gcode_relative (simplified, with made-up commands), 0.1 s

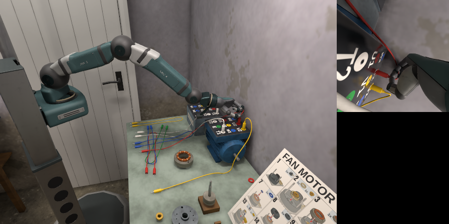R 625 -605 202, 11 -91 -40, 99 7 9, 0, tips 17 37 107, 19 50 108, 6 43 70. Base. Camera -112 -967 657, 56 67 -49, 75 -66 -3

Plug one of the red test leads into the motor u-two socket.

G91 G1 X-1.6 Y-1.7 Z-7.7 A0.2 B0.5 C-0.2 S0.3
M100 (thumb) 0.0 -5.0 1.5
M100 (index) -1.0 7.4 1.6
M100 (middle) 0.2 -0.1 1.2
